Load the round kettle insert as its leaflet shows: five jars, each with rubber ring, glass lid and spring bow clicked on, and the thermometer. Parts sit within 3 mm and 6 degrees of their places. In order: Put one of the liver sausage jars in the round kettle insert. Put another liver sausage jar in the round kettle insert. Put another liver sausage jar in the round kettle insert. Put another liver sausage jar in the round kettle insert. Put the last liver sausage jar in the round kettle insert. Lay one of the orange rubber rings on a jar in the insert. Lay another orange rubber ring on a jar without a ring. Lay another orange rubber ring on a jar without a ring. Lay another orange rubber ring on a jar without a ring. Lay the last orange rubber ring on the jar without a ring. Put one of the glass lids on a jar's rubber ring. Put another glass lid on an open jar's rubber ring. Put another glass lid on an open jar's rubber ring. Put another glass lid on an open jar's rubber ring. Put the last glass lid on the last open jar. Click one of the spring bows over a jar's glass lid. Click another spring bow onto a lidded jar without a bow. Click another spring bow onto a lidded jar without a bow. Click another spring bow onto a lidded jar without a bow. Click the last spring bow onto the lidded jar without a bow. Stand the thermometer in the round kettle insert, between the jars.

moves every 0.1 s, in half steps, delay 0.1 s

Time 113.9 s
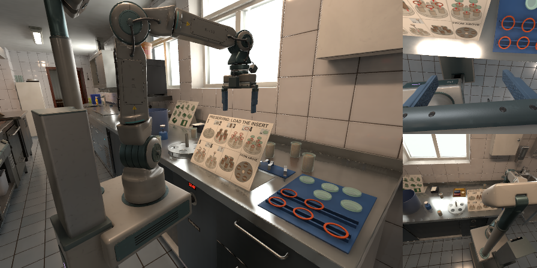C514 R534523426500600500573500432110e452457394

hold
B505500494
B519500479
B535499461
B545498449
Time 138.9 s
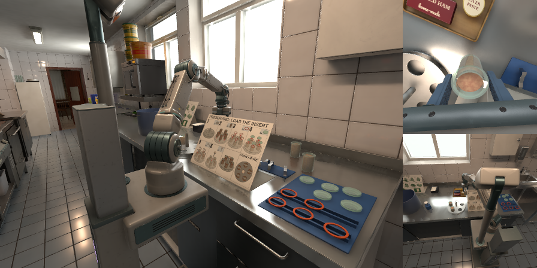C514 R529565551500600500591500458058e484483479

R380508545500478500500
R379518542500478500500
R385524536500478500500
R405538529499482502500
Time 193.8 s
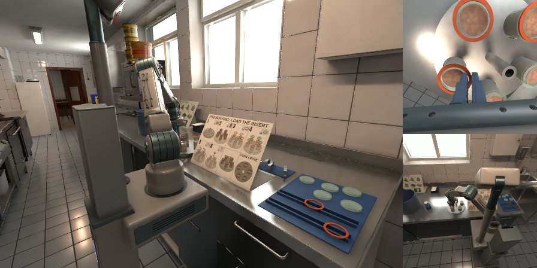C514 R461582549512599499598488486006e441479474

R499500497
hold
hold
hold
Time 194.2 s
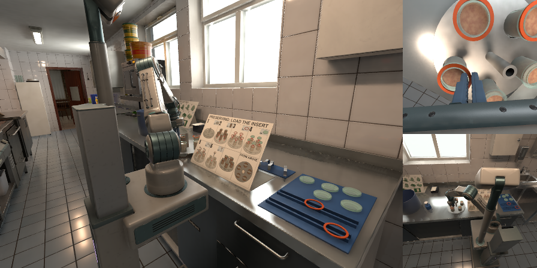C514 R460582549512599499598488486006e441479474

R500500500499500502510
R500500500500500500507
R500500500500500500500
hold
R501498498
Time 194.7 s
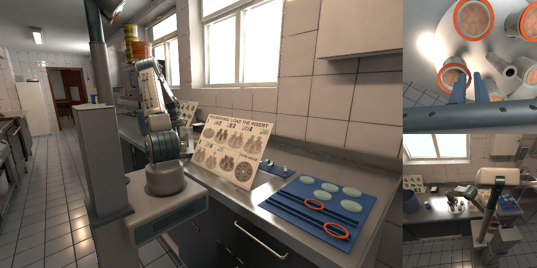C514 R460582549512599499598488486013e441479474

R501486498
R504470493
R517460470495502501500
R534460441489506503503
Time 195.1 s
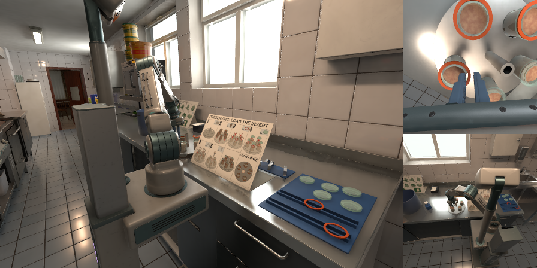C514 R460579548512599499598488486013e441478473

R551474411484510504500e524466458
R560490394481512505500e527468458
R564502384480512507500e532472461
R565508383480510507500
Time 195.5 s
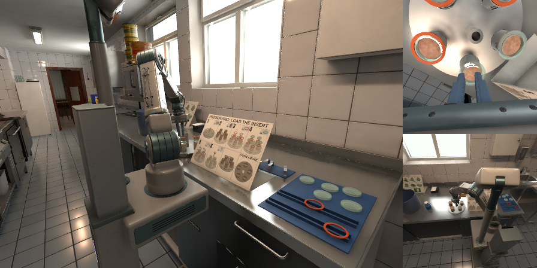C514 R469574532508599488598490481016e446471465

R566510381480510507500
R565510383480512507500
R565512385480512507500
R565512385481510505500
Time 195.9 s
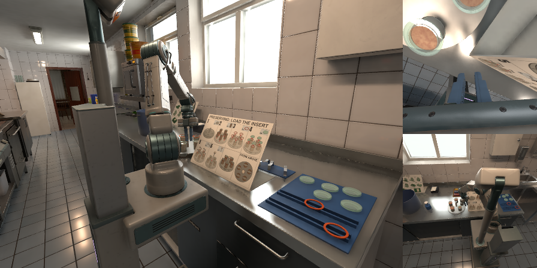C514 R482576508501597475596492475016e454466457

R565514385483510506500e527492485
R564514384483510506500
R565514385484510507500
R569512387484508507500
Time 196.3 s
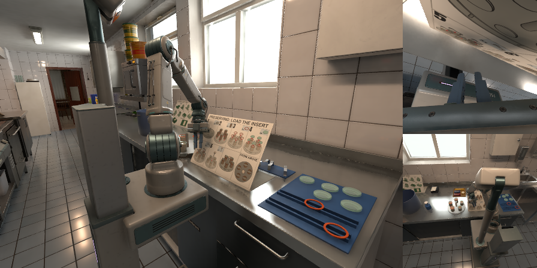C514 R496579483494593463595493468016e460464453

R571512388488508505500
R570512393491506504500
R572510394496506502500e532502500
R577508394499504502500
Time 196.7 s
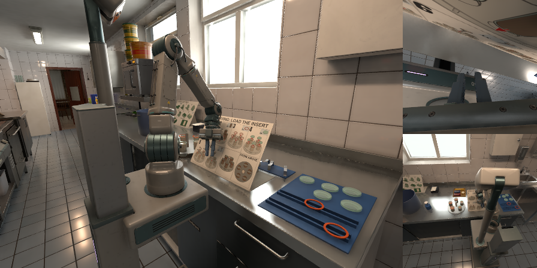C514 R509581460488589456593495464016e468464452

R581506399503502499500
R584506401506502497500
R589504404509500496500
R592504407512498495500
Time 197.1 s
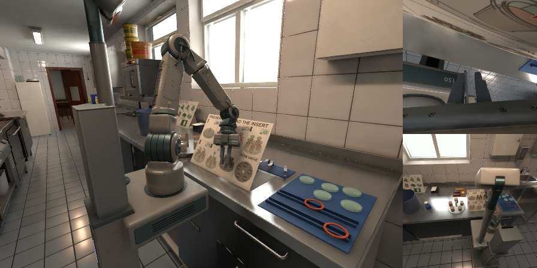C514 R525583439486590458592496461016e477464450

R598502413516496493500
R602502418521494491500
R606502423524492491500
R609504426524492491500
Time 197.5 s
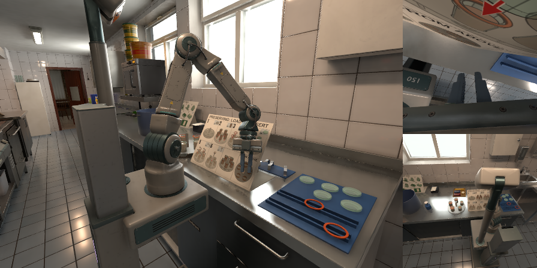C514 R544583420489594468593498462016e489465445

R613506431526492492500e582524461
R616510437526492492500
R616514442526492492500
R613520447523492492500
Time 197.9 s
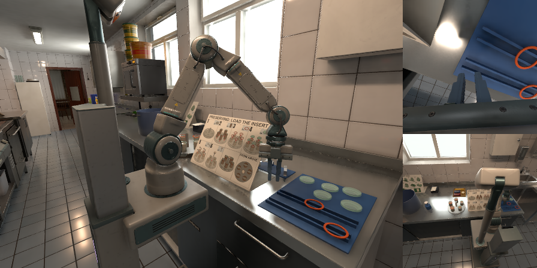C514 R567585405495599485594499467016e506470437

R598532457519492495500
R577542470515494495500
R546538485509498496500
R521528496
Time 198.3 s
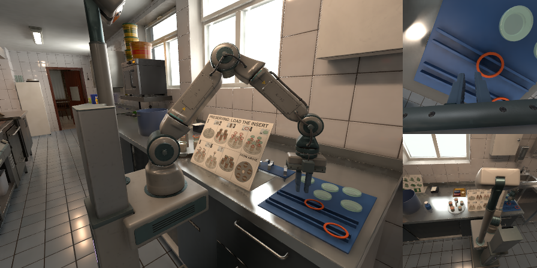C514 R586591395499600498596500472016e523479427

R506516501
hold
hold
hold
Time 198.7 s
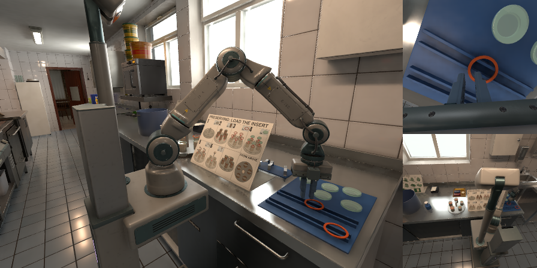C514 R589595394500600500596500472016e526482426

R501512503
R501524503
R501530503
R500526500
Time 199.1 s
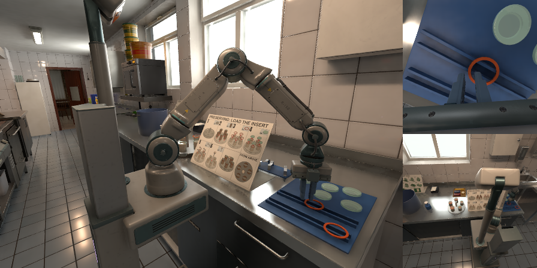C514 R589597395500600500596500472016e528483426

R500518500
R500510500500498500495
hold
R500500500500500500497
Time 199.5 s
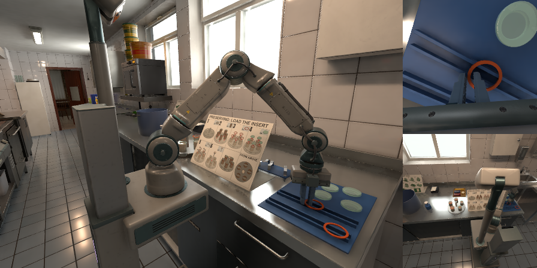C514 R589601395500600500596500472011e529484425

hold
R500500500500500500497
hold
R500498500
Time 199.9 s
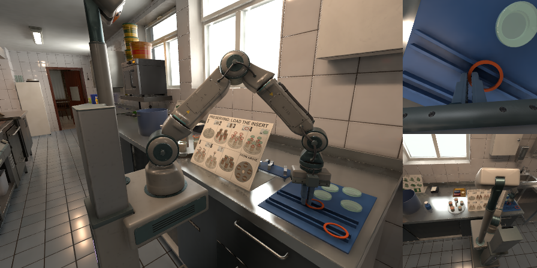C514 R589601395500600500596500472006e530484425

R501486503500500500505
R502470508e487488511
R514448531500502500500e482484524
R526436559502504501500e478486534
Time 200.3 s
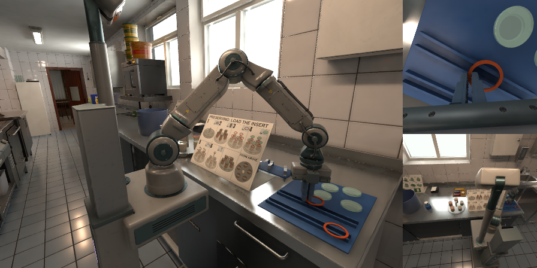C514 R589597396500600500596500472006e528483426

R536434587501506503500
R537442604501508503500
R536448615501506503500
R531454619501506503500
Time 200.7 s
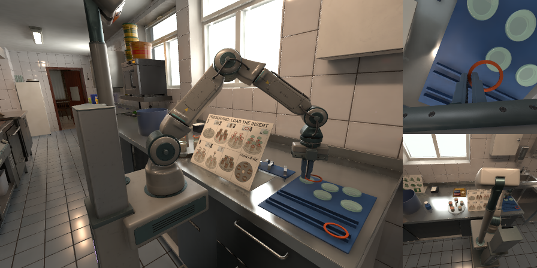C514 R597584414499600500595501468006e524481434

R521456620501504503500
R511456622501502503500
R499458624e479502548
R486462626e474498550
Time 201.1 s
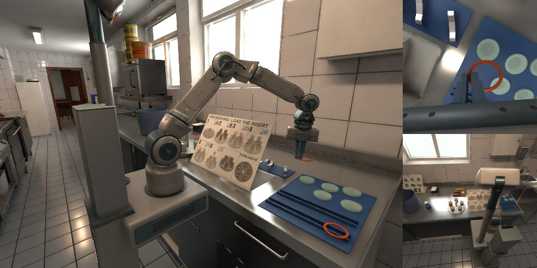C514 R601575439497600501594503466006e522482444

R468468625501500503500e465494545
R455472619501498503500e460488537
R442476614501496503500e455486534
R434478612502494501500e450482531
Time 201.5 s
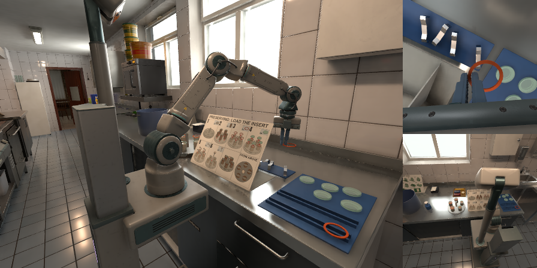C514 R594568465496600501594504466006e515481453

R425482607502494501500e447482528
R421486602501494503500e449484524
R417488600501494503500e450486522
R415488601501496503500e450488522
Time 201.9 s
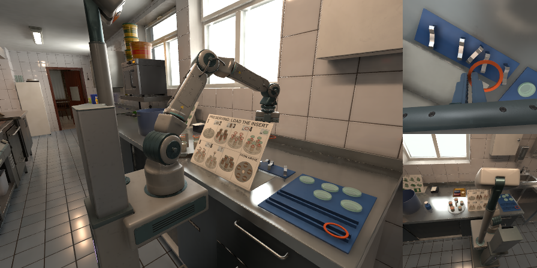C514 R579565487495600501595505470006e504477459

R413488600501496503500e453490522
R412488597501496503500e455494523
R412490595501494503500
R407492594
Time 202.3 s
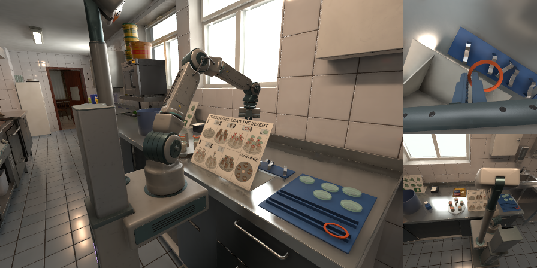C514 R561563508493600502596507473006e494475464

R405494593501494503500
R403496590501494503500
R401498584501492503500
R398500582502492501500
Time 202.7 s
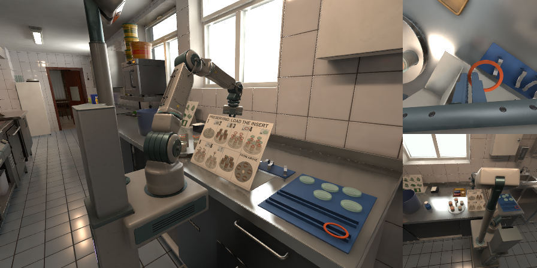C514 R541561528492600502597508477006e486475468

R392502576502492501500e454506524
R388508567501492503500
R382514550
R378520532501498503500
